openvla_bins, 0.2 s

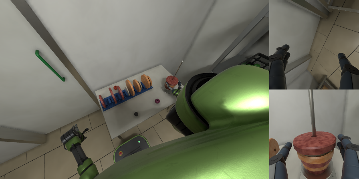R 414 -70 967, -7 -84 53, 100 -6 3, 125, tips 0 -71 146, 12 71 147, -12 71 147. L -487 381 804, -45 7 89, 54 81 21, 126, tips 0 75 145, 12 -74 147, -12 -74 147. Base. Head -29 56. Camera 922, 0 -56 -83

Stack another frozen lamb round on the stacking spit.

125 145 112 127 139 109 255 128 123 127 128 132 126 128 133 126 128 128 128 128 128 128 255 128 128 128 128 128 128 128 128 128 128 128 128 128 128
